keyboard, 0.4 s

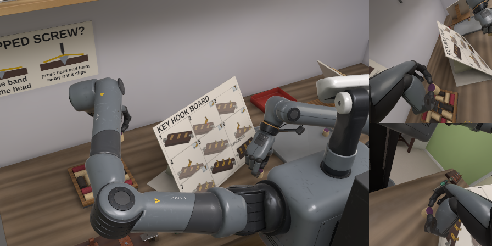R 255 957 1024, 1 100 0, -67 0 -74, 9, tips 16 28 108, 25 61 109, 6 45 63, -14 43 56. L -189 777 989, 1 100 -1, -35 -1 -94, 8, tips 17 -28 108, 25 -61 109, 6 -45 63, -14 -42 57. Base. Camera 1793, 1 60 80, 100 -1 0

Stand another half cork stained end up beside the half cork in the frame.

R> a38 f8 s14 e6 x9 L> a43 f74 w35 q9 x8
